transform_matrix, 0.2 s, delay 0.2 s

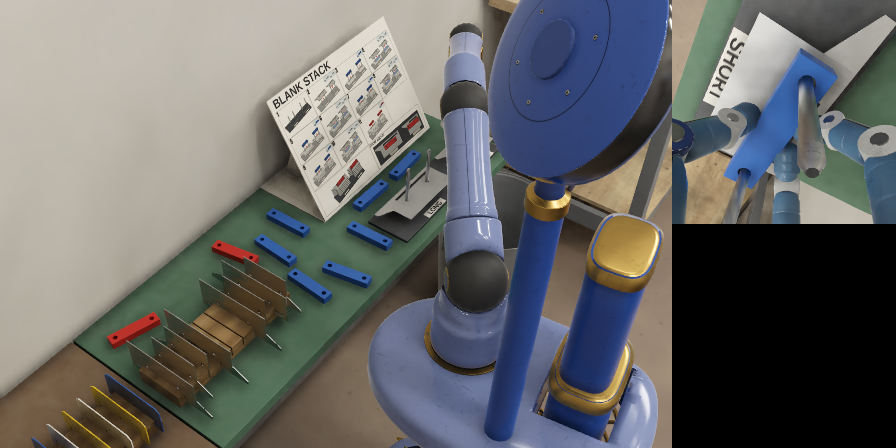R 301 -571 59, -8 0 -100, 98 -16 -7, 20, tips 0 -26 147, 11 9 144, -11 9 144. Base. Camera -227 1026 1379, 34 -63 -70, -88 -47 -1
matrix: 0.158 0.985 -0.076 0.301 0.987 -0.158 -0.001 -0.571 -0.013 -0.075 -0.997 0.059; gripper: 0.020; thumb: 0.000 -0.026 0.147; index: 0.011 0.009 0.144; middle: -0.011 0.009 0.144
base: 0.000 0.000 0.000

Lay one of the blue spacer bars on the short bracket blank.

matrix: 0.159 0.985 -0.074 0.302 0.987 -0.159 -0.001 -0.570 -0.013 -0.073 -0.997 0.051; gripper: 0.005; thumb: 0.000 -0.012 0.142; index: 0.009 0.000 0.141; middle: -0.008 0.001 0.141
